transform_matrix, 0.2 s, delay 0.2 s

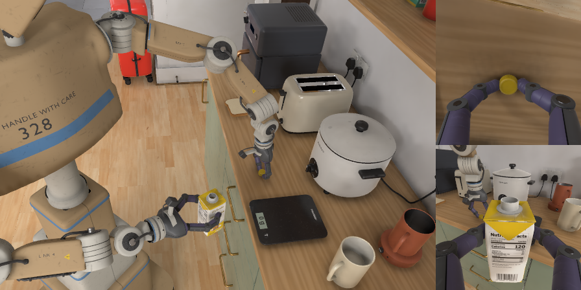R 465 134 193, 34 92 -18, 94 -34 0, 47, tips 0 -32 146, 0 32 146. L 449 486 15, 6 10 -99, -84 54 0, 20, tips 0 19 145, 0 -18 146. Camera 786 -351 971, -39 61 -69, 81 58 5
right matrix: 0.060 0.939 0.338 0.465 0.165 -0.343 0.925 0.134 0.984 0.000 -0.176 0.193; gripper: 0.047; thumb: 0.000 -0.032 0.146; index: 0.000 0.032 0.146
left matrix: -0.537 -0.841 0.062 0.449 -0.835 0.541 0.099 0.486 -0.117 0.002 -0.993 0.015; gripper: 0.020; thumb: 0.000 0.019 0.145; index: 0.000 -0.018 0.146

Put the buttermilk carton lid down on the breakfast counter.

right matrix: 0.060 0.939 0.338 0.465 0.164 -0.343 0.925 0.134 0.985 0.000 -0.174 0.193; gripper: 0.032; thumb: 0.000 0.001 0.134; index: 0.000 -0.015 0.123
left matrix: -0.536 -0.842 0.065 0.449 -0.836 0.540 0.100 0.486 -0.119 -0.001 -0.993 0.015; gripper: 0.034; thumb: 0.000 0.026 0.145; index: 0.000 -0.026 0.146
